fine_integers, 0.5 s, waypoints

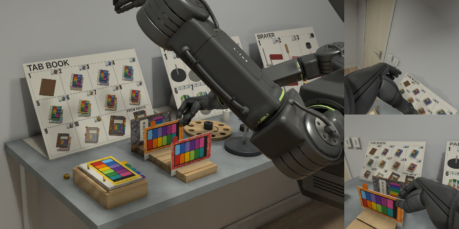R 644 -176 103, 21 62 -76, 98 -18 12, 0, tips 13 37 103, 18 46 105, 4 45 105, -11 40 102, -24 43 92. L 628 47 490, 66 -54 -53, -63 -77 0, 81, tips 13 10 103, 18 -89 104, 3 -90 105, -11 -90 102, -24 -88 86. Base. Camera -226 922 643, 60 -72 -35, -76 -65 4
64405,-17574,10292,-20031,-17454,-8449,0,1345,3738,10347,1848,4583,10525,446,4483,10499,-1060,4045,10175,-2361,4278,9205,62759,4724,49010,23485,-8397,13008,8060,1265,1032,10331,1773,-8901,10426,335,-8951,10525,-1054,-9011,10209,-2364,-8788,8574,0,0,0

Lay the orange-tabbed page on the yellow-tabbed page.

64994,-16818,15983,-20126,-17431,-8517,0,1746,6881,8350,1626,2584,9524,441,3483,9959,-1057,4020,10164,-2308,4225,9205,62782,4712,49001,23475,-8397,13023,8060,1265,1032,10331,1773,-8901,10426,335,-8951,10525,-1054,-9011,10209,-2364,-8788,8574,-3,-5,0
